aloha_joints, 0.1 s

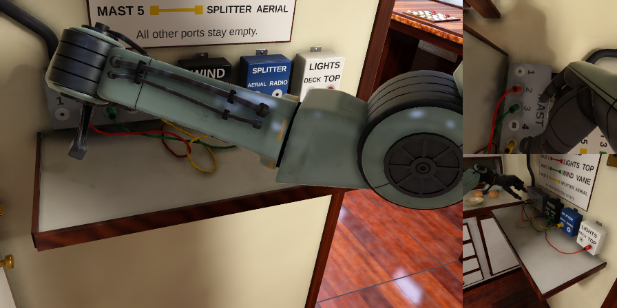R joints -32 33 65 -59 -58 5, 789 218 129, 43 -70 -57, 89 43 14, 47, tips 21 11 149, 19 102 150, 8 52 90, -13 49 80. Torso joints 760. Camera 160 463 415, 65 -55 -52, -61 -79 6
[-0.559, 0.570, 1.126, -1.022, -1.010, 0.085, 0.41, 0.021, 0.011, 0.149, 0.019, 0.102, 0.150, 0.008, 0.052, 0.090, -0.013, 0.049, 0.080, 0.760]

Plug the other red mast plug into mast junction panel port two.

[-0.585, 0.613, 1.050, -1.130, -1.130, 0.270, 0.41, 0.019, 0.011, 0.149, 0.019, 0.101, 0.150, 0.008, 0.052, 0.090, -0.013, 0.048, 0.079, 0.760]
